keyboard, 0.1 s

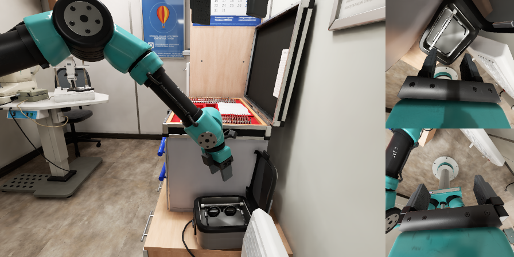R 50 -66 351, 0 100 0, 70 0 -71, 94. L 102 368 603, 27 96 9, 54 -8 -83, 51. Camera 1127, 0 33 94, 100 -1 0

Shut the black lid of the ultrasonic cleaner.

L> d5 r13 k2 q6 j1 z29
